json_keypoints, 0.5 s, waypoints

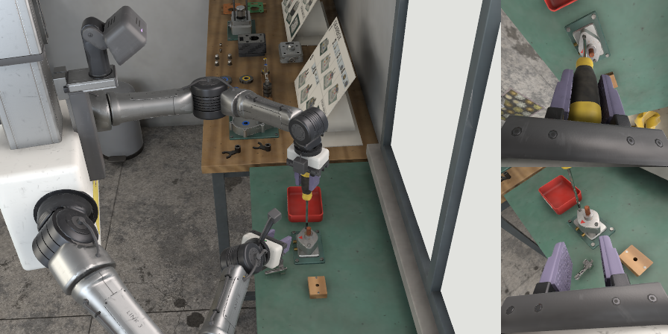R 507 -136 155, 64 64 -42, 71 -70 0, 36. L 619 2 214, 0 0 -100, 70 -71 0, 29. Base. Camera 249 -1225 1280, 14 77 -62, 98 -21 -4
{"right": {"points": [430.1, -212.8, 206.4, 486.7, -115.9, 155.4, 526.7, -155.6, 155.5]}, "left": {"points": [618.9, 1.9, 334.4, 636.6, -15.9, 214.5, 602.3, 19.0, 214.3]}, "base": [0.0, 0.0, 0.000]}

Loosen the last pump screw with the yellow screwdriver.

{"right": {"points": [430.2, -212.6, 206.2, 486.8, -115.7, 155.2, 526.8, -155.4, 155.4]}, "left": {"points": [620.9, 4.0, 331.9, 618.5, -6.2, 211.9, 623.2, 13.4, 211.9]}}
